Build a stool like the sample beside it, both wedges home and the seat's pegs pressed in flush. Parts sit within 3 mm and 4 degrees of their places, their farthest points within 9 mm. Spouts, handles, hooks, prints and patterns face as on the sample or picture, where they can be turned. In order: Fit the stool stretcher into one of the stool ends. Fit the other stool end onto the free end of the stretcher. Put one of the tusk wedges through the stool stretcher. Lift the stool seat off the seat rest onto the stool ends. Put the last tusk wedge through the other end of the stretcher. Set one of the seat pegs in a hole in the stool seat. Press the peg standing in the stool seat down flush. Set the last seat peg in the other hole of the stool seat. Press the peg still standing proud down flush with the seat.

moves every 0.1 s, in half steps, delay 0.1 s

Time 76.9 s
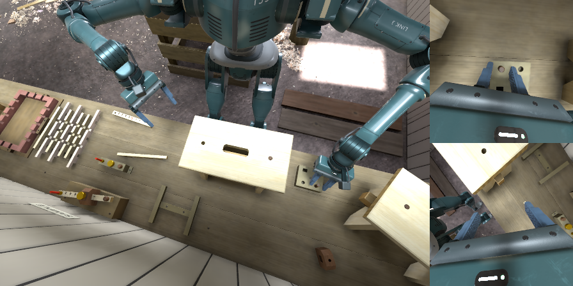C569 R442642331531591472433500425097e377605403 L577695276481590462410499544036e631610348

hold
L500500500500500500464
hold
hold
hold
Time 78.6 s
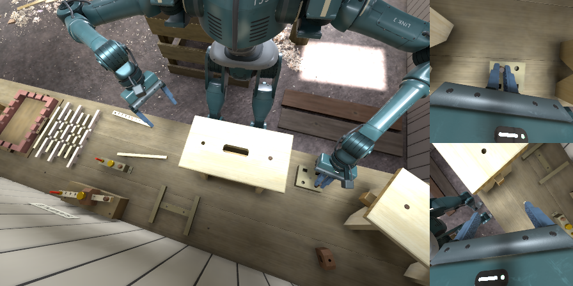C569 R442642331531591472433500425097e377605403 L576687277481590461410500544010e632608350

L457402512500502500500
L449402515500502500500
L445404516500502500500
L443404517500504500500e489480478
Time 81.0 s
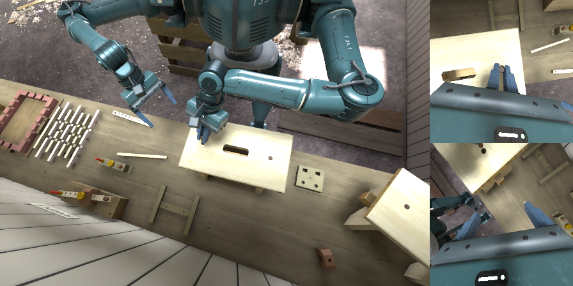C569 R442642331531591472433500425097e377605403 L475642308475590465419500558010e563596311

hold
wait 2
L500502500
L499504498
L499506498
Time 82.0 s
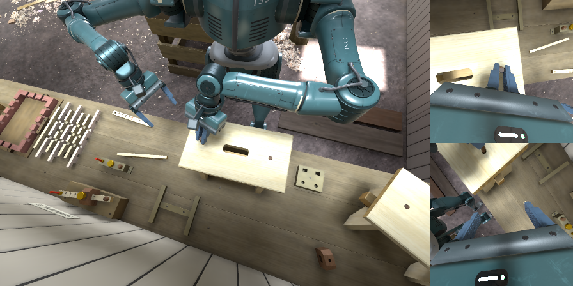C569 R442642331531591472433500425097e377605403 L474644308474590466419499558010e562597311

L500510500
L500512500
L500512500
L500512500
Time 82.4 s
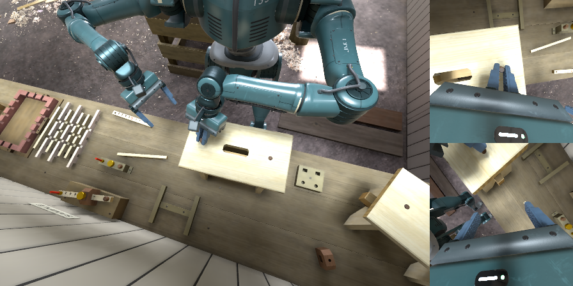C569 R442642331531591472433500425097e377605403 L474646308474590466419499558010e562599311

L500512500
L500510500
L500506500
L500504500
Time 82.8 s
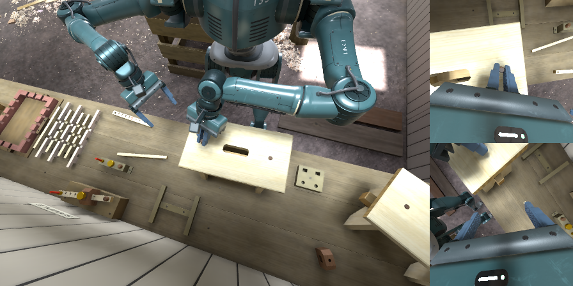C569 R442642331531591472433500425097e377605403 L474649307474590466419499558010e562600311

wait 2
L498502501
L500500503500500500510
hold
L501498502
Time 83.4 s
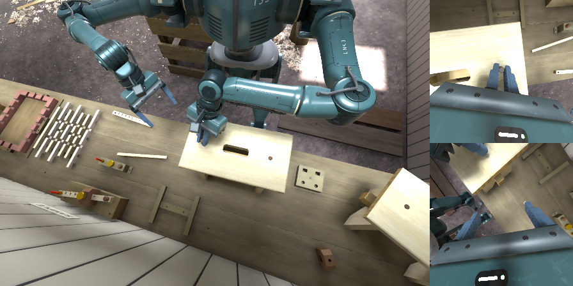C569 R442642331531591472433500425097e377605403 L474649308474590466419499558017e562600311

hold
L500496500
L499492498
L498486497
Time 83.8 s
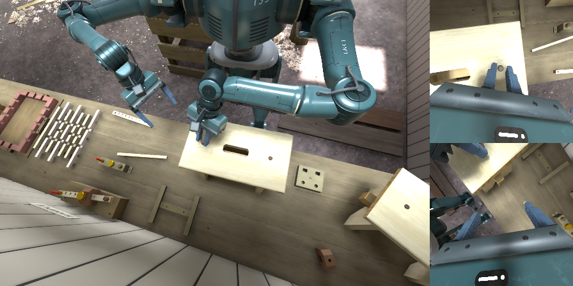C569 R442642331531591472433500425097e377605403 L474648308474590466419499558020e562600311

L495478496
L495474496
L496480498
hold
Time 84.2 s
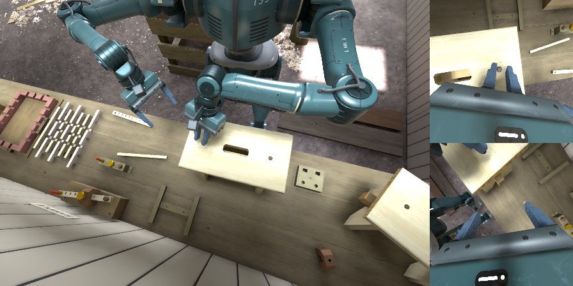C569 R442642331531591472433500425097e377605403 L474644307474590466419499558020e561598311

L500498500
L500500500500500500480
hold
hold
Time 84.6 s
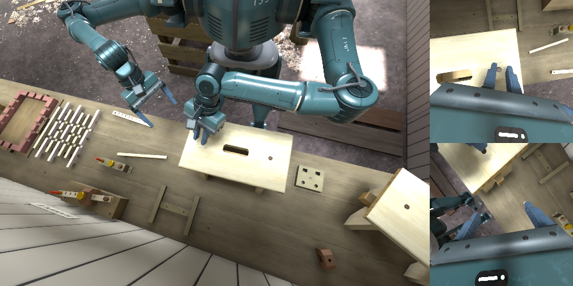C569 R442642331531591472433500425097e377605403 L473643307474590466419499558020e561597311

hold
hold
hold
L500502500
L500506500
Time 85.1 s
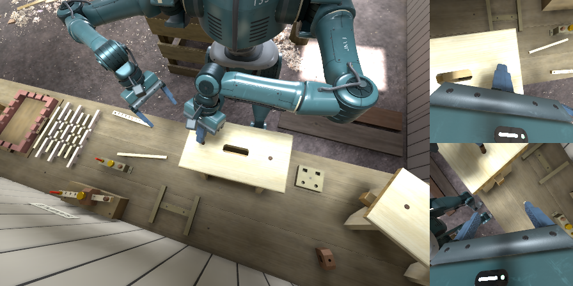C569 R442642331531591472433500425097e377605403 L473643307474590466419499558000e561597311

L500512500
L500522500
L500528500
L500532500
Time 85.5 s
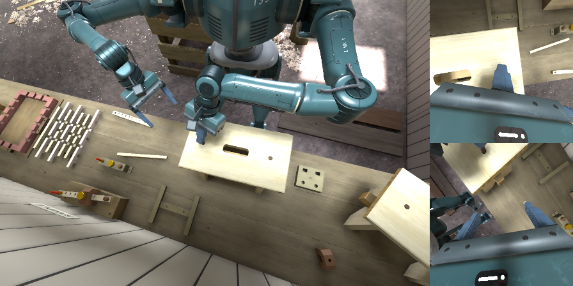C569 R442642331531591472433500425097e377605403 L473646307474590466419499558000e561598311

L500534500
L502536499
L503542500
L502536499
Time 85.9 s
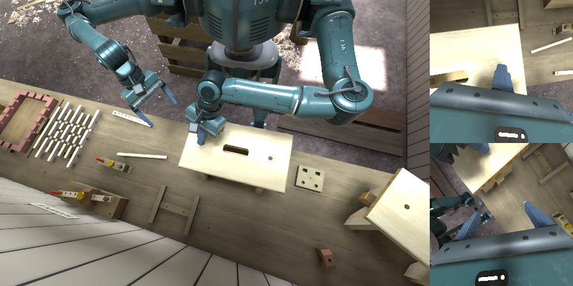C569 R443642332531591472433500425097e377605403 L473650307473590465419499558000e561601311

L503534498
hold
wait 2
L503530498
L503516500
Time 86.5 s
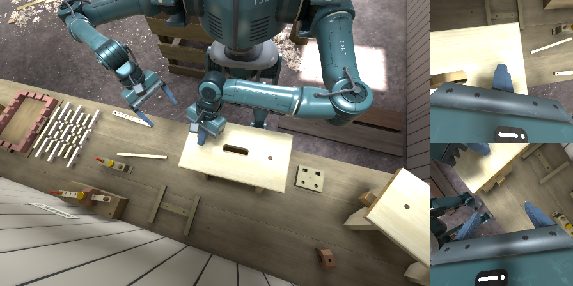C569 R443642332531591472433500425097e377605403 L473650307472589464419498558000e561602311

L504496505502500499500
L507464512e506474498
L514430522498500501540e506454501
L520410530498500501540
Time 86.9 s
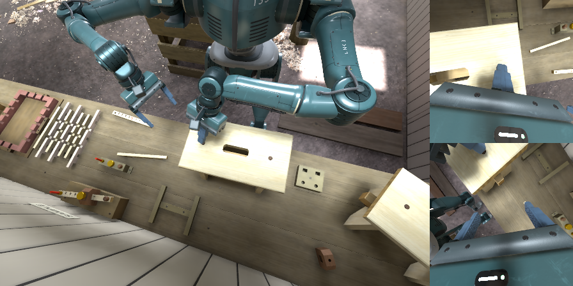C569 R442642331532591472433500425097e377605403 L474645309473590465419498558000e562600311

L524410532500500500540
L523424528500500500540
L518444521500500500540
L510468513502500499540
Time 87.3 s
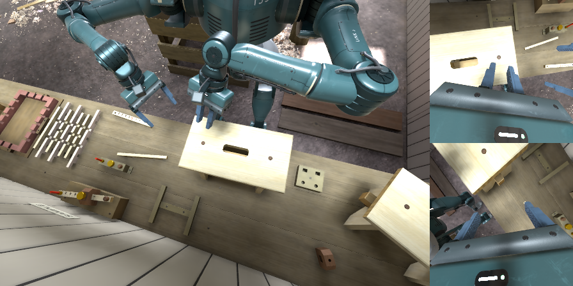C569 R442642331532591472433500425097e377605403 L479628316472589464419498559030e565589311

L502486506502500499535
hold
hold
hold
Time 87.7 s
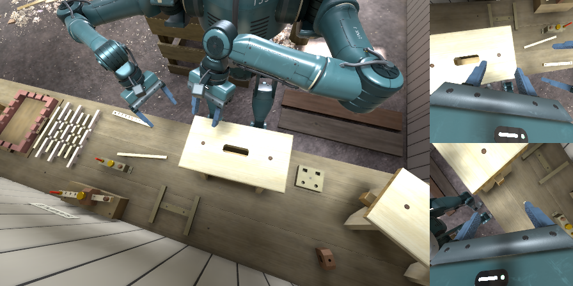C569 R442642331531591472433500425097e377605403 L480624317472589465419498559066e565587312

hold
hold
hold
hold
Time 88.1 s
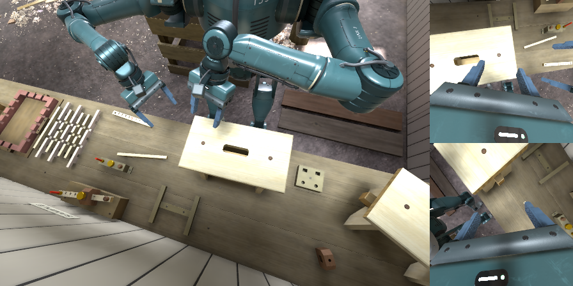C569 R442642331531591472433500425097e377605403 L480625317472589465419498559070e565587312

hold
hold
hold
hold
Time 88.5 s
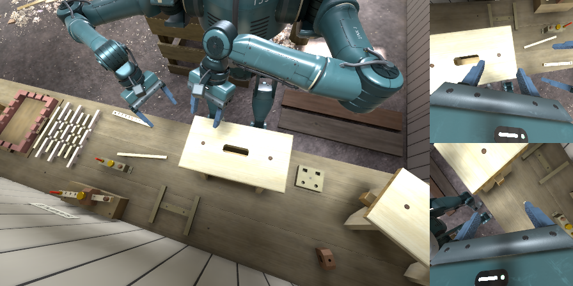C569 R442642331531591472433500425097e377605403 L480625317472589465419498559070e565587312

done
